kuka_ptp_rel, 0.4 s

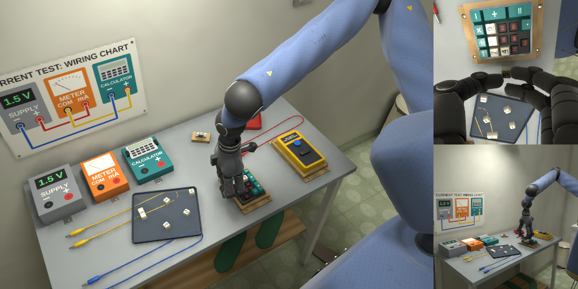R joints 122 8 -105 123 -64 20 28, 516 129 64, 0 2 -100, -100 5 0, 5, tips 0 -15 159, 15 15 161, -15 9 159. Torso joints 462. Camera -62 420 954, 62 -28 -74, -40 -92 1

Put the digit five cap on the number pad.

PTP_REL {A1 0.53, A2 3.78, A3 -2.29, A4 3.32, A5 0.83, A6 -1.45, A7 -6.54}
GRIP(0.0)
SET_torso({t1 1.3})
